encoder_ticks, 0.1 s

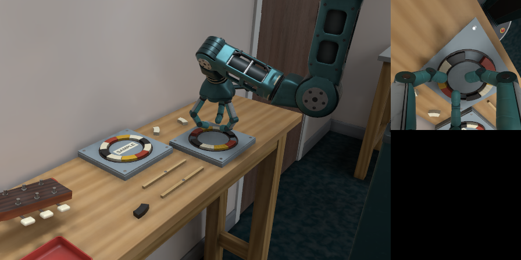R joints -5 -5 114 -40 -99 -109, 357 -45 41, -1 0 -100, -24 97 0, 38, tips 0 -27 136, 24 14 136, -23 13 136. Torso joints 771. Base. Camera -85 801 508, 46 -77 -45, -85 -53 3
1991,1989,3341,1596,924,807,38,0,-27,136,24,14,136,-23,13,136,771,0,0,2048

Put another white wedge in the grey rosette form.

2048,2069,3254,1643,1039,678,38,0,-27,136,24,14,136,-24,13,136,771,0,0,2048
